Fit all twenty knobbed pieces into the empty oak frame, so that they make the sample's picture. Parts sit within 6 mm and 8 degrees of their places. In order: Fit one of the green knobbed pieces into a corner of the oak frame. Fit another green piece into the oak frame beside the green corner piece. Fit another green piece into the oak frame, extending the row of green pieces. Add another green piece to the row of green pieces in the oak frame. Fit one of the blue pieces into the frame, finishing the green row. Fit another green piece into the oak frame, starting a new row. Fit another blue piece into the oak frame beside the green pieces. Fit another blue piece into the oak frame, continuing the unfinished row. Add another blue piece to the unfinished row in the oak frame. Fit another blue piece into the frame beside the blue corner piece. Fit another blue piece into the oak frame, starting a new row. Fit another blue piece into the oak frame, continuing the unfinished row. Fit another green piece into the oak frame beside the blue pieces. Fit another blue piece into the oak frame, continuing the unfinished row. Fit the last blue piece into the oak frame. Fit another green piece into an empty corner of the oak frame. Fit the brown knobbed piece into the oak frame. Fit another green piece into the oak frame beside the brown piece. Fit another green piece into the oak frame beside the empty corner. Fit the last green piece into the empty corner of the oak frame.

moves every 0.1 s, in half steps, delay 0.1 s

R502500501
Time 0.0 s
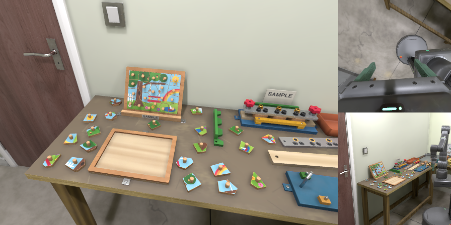C537 R465572243500600500592500538110e547472233

B501502498
B504508493
B509517486
B513526479
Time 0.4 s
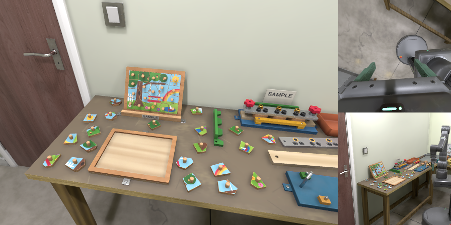C537 R463572244500600500593500537110e545472233

B517533473
B521540467
B525546462
B528551458
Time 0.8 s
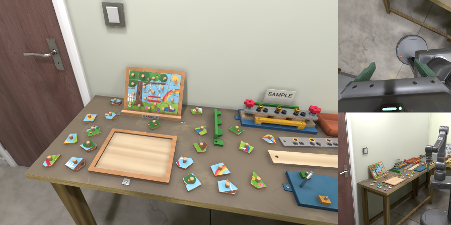C537 R448572254500600500596500529110e531472235

B530555454
B532558452
B533559450
B533560449
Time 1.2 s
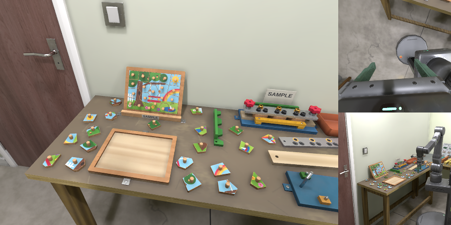C537 R427572272500600500599500515110e507472241

B533560449
B532559451
B531556453
B529552456
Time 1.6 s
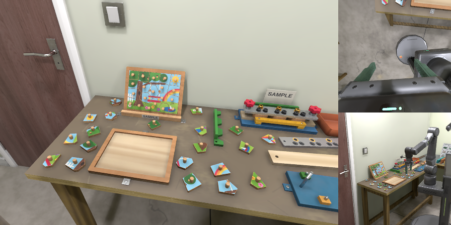C537 R409572291500600500600500502110e481472252

B526547460
B522542465
R503498499 B518535471
B515528477
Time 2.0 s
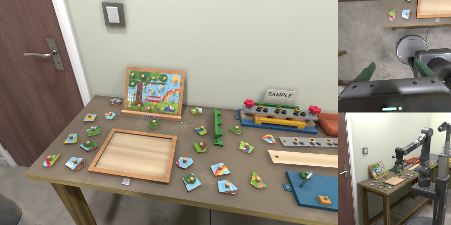C537 R394572314500600500599500488110e463472264

B511520483
B506512490
hold
hold
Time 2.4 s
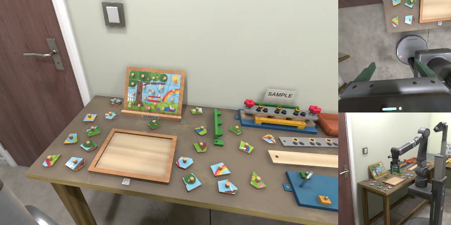C537 R390572321500600500599500484110e455472269

hold
hold
hold
hold
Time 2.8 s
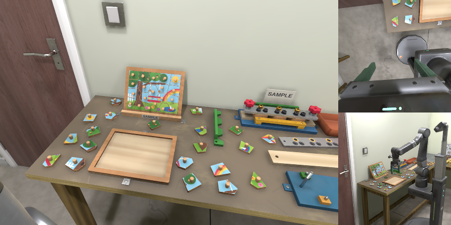C537 R390572321500600500599500484110e454472269

hold
R510502503500500500483
R520506509500500500465
R537510515
R555514525500500500463
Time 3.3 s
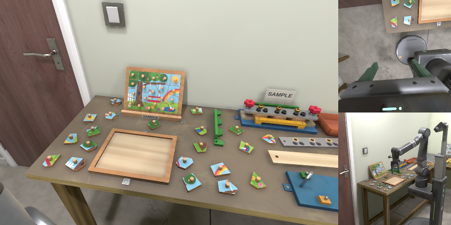C537 R393573322500600500599500484085e455472269

R574520532
R589524538500500500482
R597526540
R597528542502500501483
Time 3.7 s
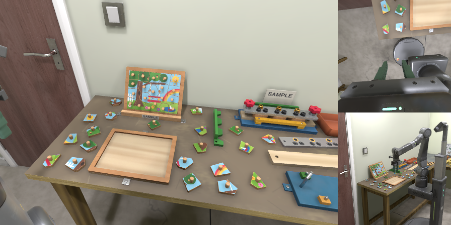C537 R409578329500600499599500484040e457472267

R597528542
R599528543501500498500
R599528543
R599528543
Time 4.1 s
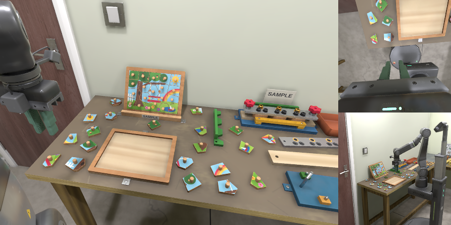C537 R430584339499600499599501484023e456472267

R599528543
R599528543
R599528543
R599528543
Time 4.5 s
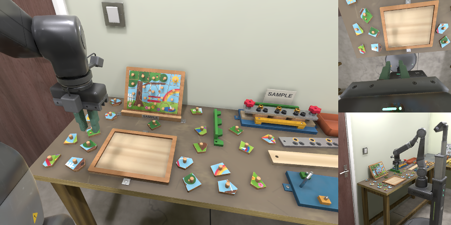C537 R451590348499600500599501484023e452472275

R599528543
R600528546
R599528543
R599528543
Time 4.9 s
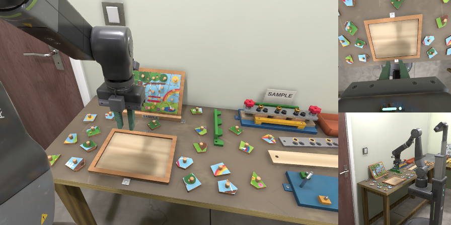C537 R472596357499600500599501484023e454474290

R599526543
R599528543
R597528542
R597528542
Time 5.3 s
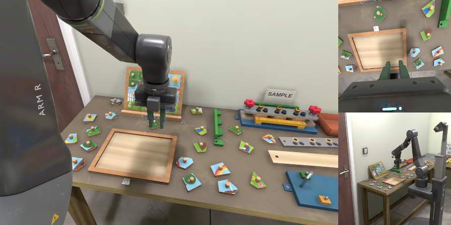C537 R493602366499600500599501484023e462478306

R597528542
R598528541
R598526541
R597526542
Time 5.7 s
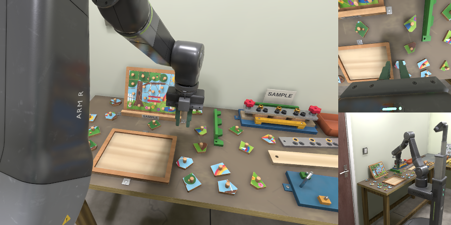C537 R515608376499600500599501484023e473486319

R596526542
R596526542
R597526540
R596528542
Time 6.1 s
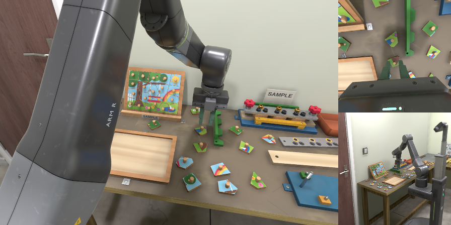C537 R533614384499600499599501484023e486496330

R594528541
R594526541
R589526538
R582526534
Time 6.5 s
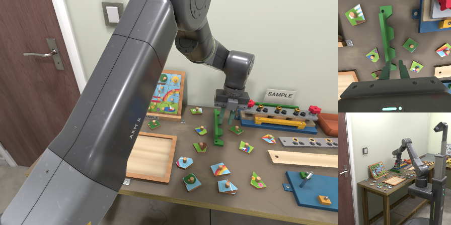C537 R554620394499600500599501484023e500510339

R566526528
R550524522
R530520511
R513514505
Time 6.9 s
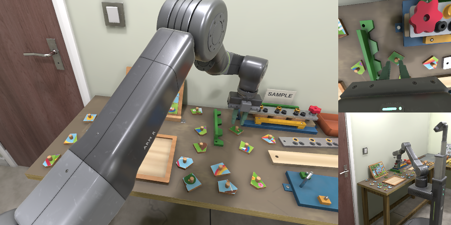C537 R570626400499600500599501484023e509524345

R504508502
R498506499
hold
hold
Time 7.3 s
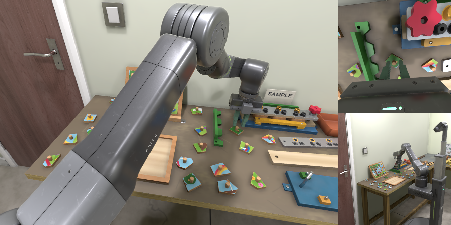C537 R572629401500600500599500484023e511527346

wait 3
R496496498
hold
R496496498
hold
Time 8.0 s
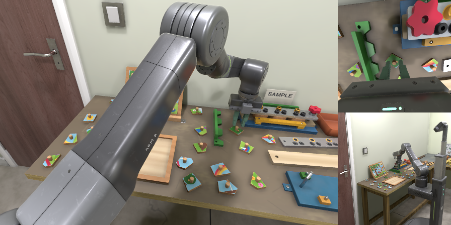C537 R571629401500600500599500484023e510527346

hold
R496504498
R495512497
R495518497
R496520498
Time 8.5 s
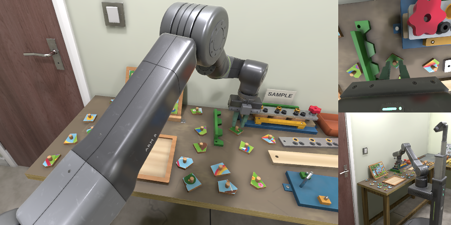C537 R571630401500600500599500484023e510527346

R496518498
R496512498
hold
hold
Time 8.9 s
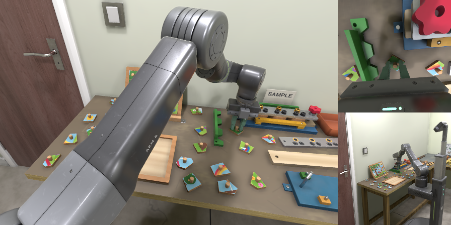C537 R571634401500600500599500484023e511529347

R498498499500500500477
hold
hold
hold
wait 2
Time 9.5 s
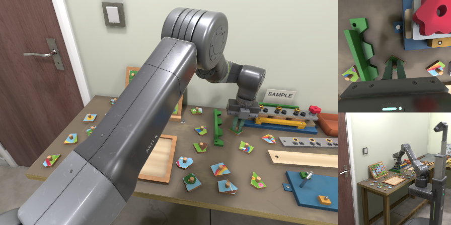C537 R571634401499600500599500484011e511529347

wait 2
R499476497
R496454498501504498500
R492442498501514498500
R483442498500524500500
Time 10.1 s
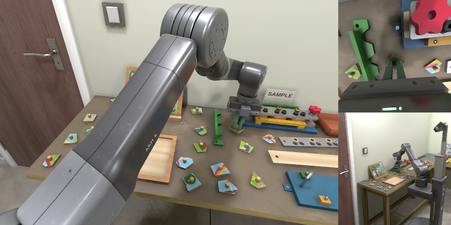C537 R571630401500600500599500483010e510527346

R468452497500530500500
R454468494500536500500
R438484492500538500500
R425494492499538502500
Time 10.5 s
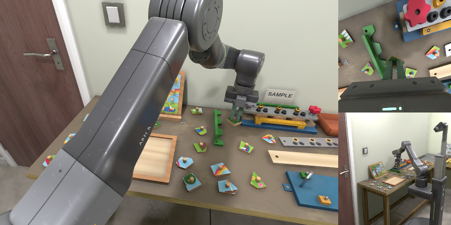C537 R566621400500600500594500465011e505518343

R419498491499536502500
R417498490500536500500
R417498490500538500500
R417498490500538500500
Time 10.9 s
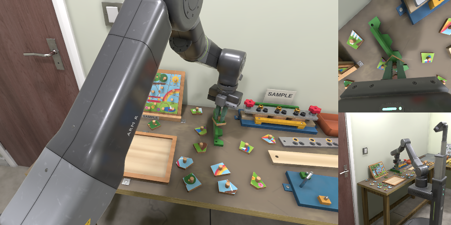C537 R548620398500600500578500438011e496510341

R417498490500538500500
R417496490500538500500
R417498490500538500500
R418498493502538501500
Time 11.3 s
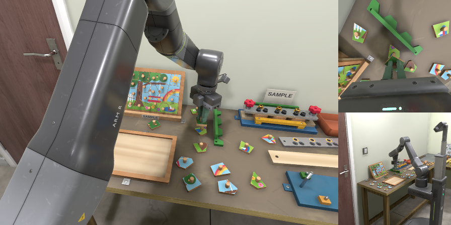C537 R532620397500600500560500420011e486503339

R418498493501536503500
R417498490499536502500
R417498490500538500500
R417498490500538500500
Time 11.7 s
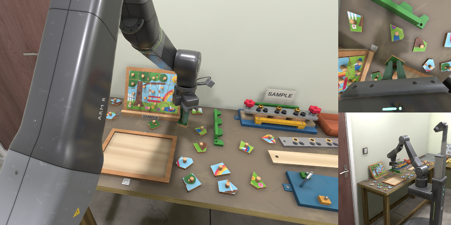C537 R512620395500600500532500405011e476498337

R419498491500538500500
R419500491500538500500
R417498490499538502500
R419498491501538503500
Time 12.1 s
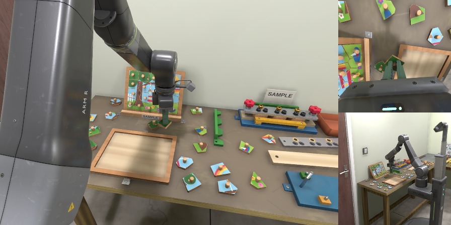C537 R495620393501600500504500400011e467494335

R420498489502538501500
R418498488500536500500
R417498490500536500500
R419500491500538500500
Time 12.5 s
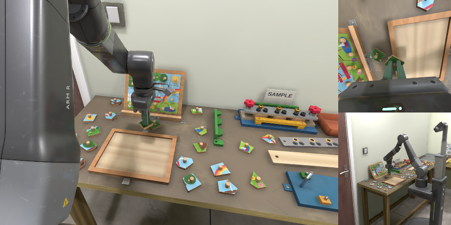C537 R477620391500600500476500403011e457492332

R421500490499538502500
R425498492501538503500
R436498493502538501500
R447502493500538500500
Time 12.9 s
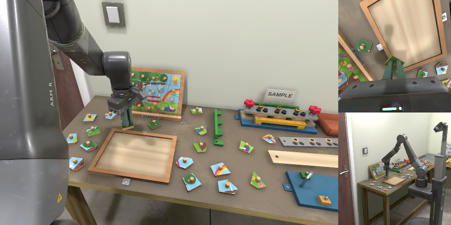C537 R462620389500600500453500412011e449490330

R464512495500538500500
R480522496500538500500
R492530498499536502500
R498534499502534501500
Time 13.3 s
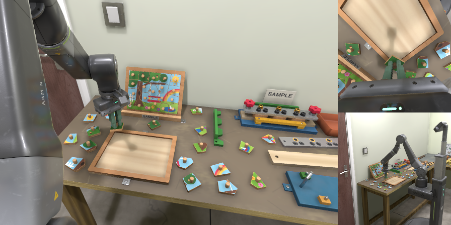C537 R451622388500600500427500431011e444491331

R501528498502526501500
R501516498500516500500
R502506496500508500500
hold
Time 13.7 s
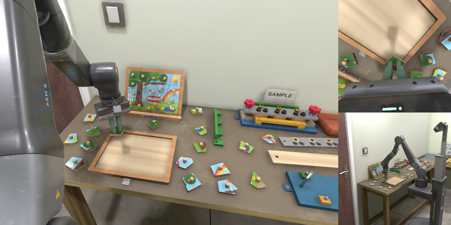C537 R451628388500600500416500446011e443494335

R501498498
hold
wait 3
R504500497
hold
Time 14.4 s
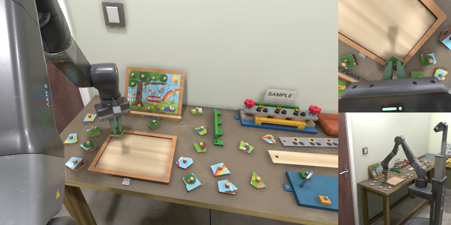C537 R451629388500600500415500448011e443494335

hold
hold
R502500496
R504500493
R503502495
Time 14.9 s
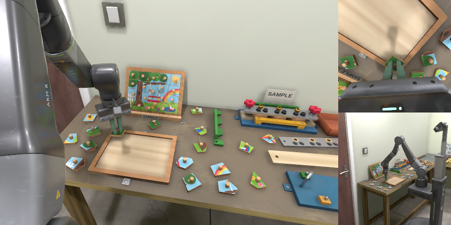C537 R452629388500600500415500448011e444494335

R502504496
R501510498
R501512498
R500510500
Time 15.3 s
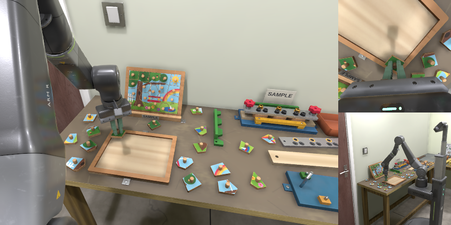C537 R452630387500600500415500448011e444495336

R498508499
hold
R501502498
hold
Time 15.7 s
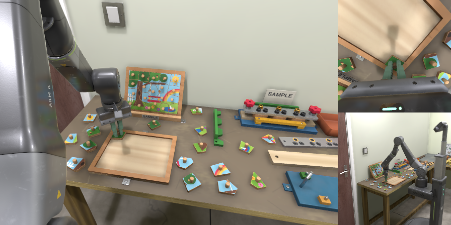C537 R452632388500600500415500448011e443496337

hold
R501500498500500500512
hold
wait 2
R499498497
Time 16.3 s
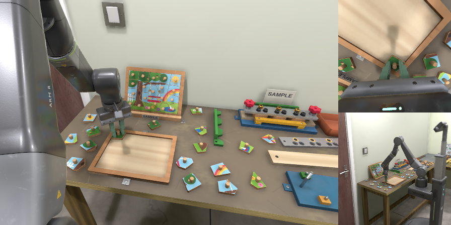C537 R452633388500600500415500448023e443496338

hold
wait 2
R501482498
R503466499
R510464503
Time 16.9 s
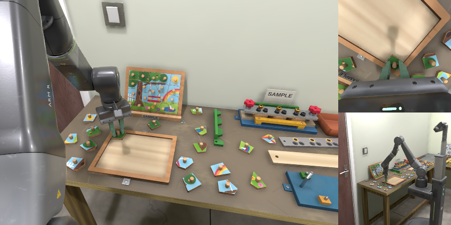C537 R452631388500600500415500448023e443496337

R521472511
R541484522
R558494531
R570498539500502500500
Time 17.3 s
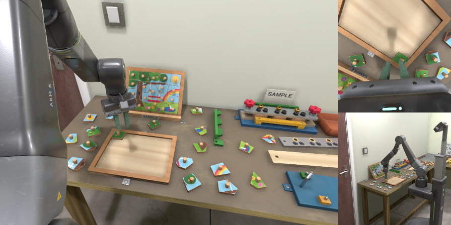C537 R456625390500600500415500448023e447493334

R577498543
R579498544
R578500541
R566500537
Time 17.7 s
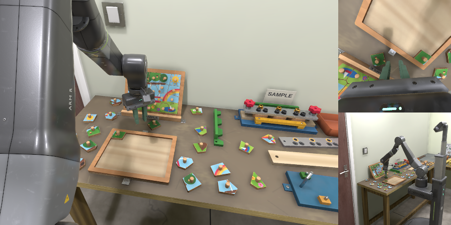C537 R474625401499600500414499449023e455498340

R555502529
R535508519
R518514509
R505512503
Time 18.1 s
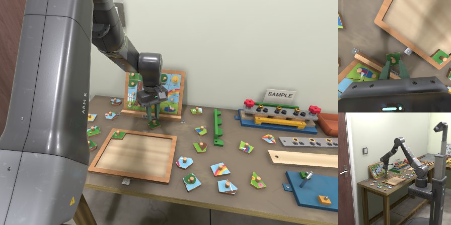C537 R484627407499600500414499449023e462502345

R501508498
hold
hold
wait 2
R498512499
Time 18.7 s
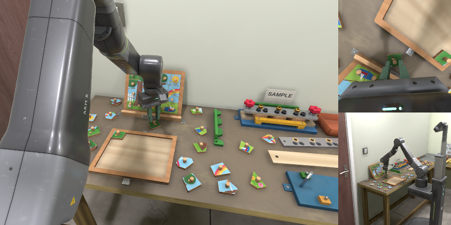C537 R485629407500600500414500449023e462504346

R498526499
R500528500
R500520500
R499510497
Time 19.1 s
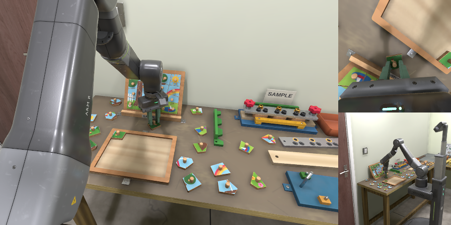C537 R485634407500600500414500449023e462506348

R499502497
hold
R500498500500500500477
hold
hold
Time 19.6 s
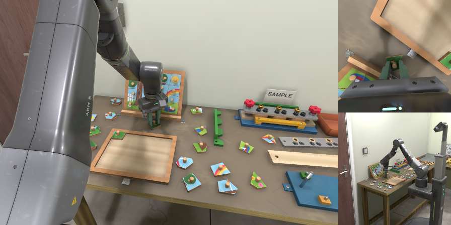C537 R485634407500600500414500449023e463507349

hold
hold
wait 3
R499480497
R499460497500498500500
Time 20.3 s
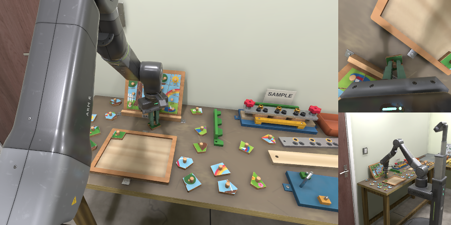C537 R485634407500600500414500449011e463507349

R499450497500486500500
R497454496500476500500
R493468492500468500500
R490484488500464500500
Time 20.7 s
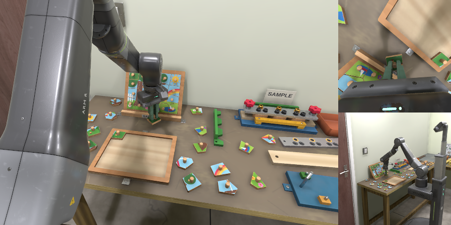C537 R485625407500600500419500441011e462502344

R487494486500462500500
R485498485500462500500
R484500483500462500500
R484498483500460500500
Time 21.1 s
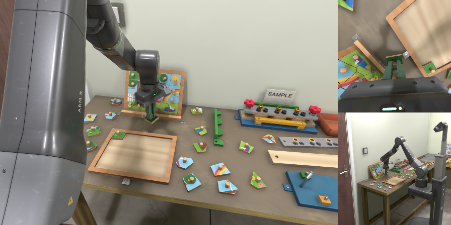C537 R482624404500600500439500421011e460500342

R484498483500460500500
R484498483500462500500
R483500482500462500500
R483500482500462500500
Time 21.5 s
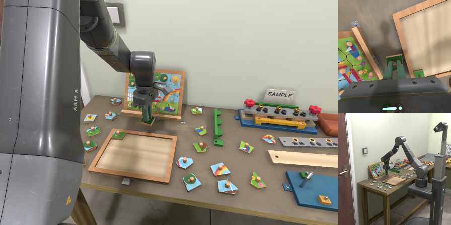C537 R479623402500600500462500408011e459498340

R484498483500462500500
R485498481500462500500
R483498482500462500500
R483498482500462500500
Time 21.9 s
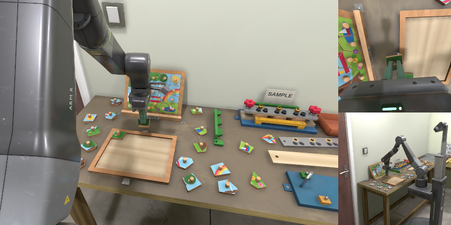C537 R476624398500600500490500401011e457496338

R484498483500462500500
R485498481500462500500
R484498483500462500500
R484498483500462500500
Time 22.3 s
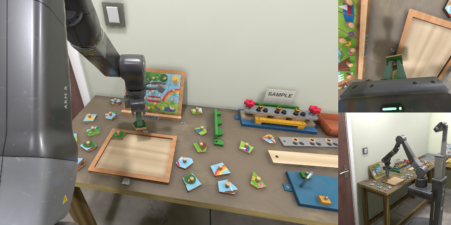C537 R472624394500600500522500403012e455494336

R483500482500462500500
R483500482500462500500
R484498483500462500500
R484498483500462500500
